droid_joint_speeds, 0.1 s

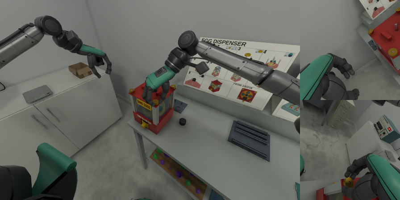R joints 95 1 -78 66 118 -82 -68, 429 161 1025, 2 6 -100, -66 75 3, 20, tips 16 31 125, 24 63 125, 6 67 125, -10 40 65, -21 39 59. L joints 120 94 -92 105 96 -73 -3, 458 439 1086, 0 0 -100, -97 25 0, 31, tips 15 -24 125, 24 -70 125, 6 -70 125, -10 -41 66, -22 -39 59. Torso joints 247. Base. Head 25 34. Camera 134 37 1308, 68 35 -65, 42 -91 -5

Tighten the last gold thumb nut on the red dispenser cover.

[0.20, 0.71, -0.39, 1.18, -0.35, 1.41, 2.13, 0.97, 0.002, 0.020, -0.002, 0.000, 0.000, 0.000, 0.000, 0.000, 0.000, 0.000, 0.000, 0.000, 0.000, 0.000, 0.000, 0.00, -0.01, 0.00, -0.03, 0.01, 0.00, -0.02, 0.68, 0.000, 0.000, 0.000, 0.000, 0.000, 0.000, 0.000, 0.000, 0.000, 0.000, 0.000, 0.000, 0.000, 0.000, 0.000, -0.004, 0.000, 0.000, 0.00, 0.00, 0.00]
